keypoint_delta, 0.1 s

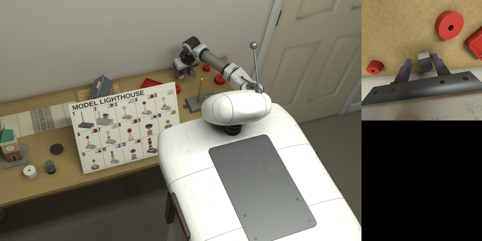R 121 1517 1437, -10 98 18, -88 0 -47, 54. Base. Camera 1548, 6 79 61, 100 -7 0

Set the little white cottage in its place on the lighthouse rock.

R501504500496499503499500498 B500500500
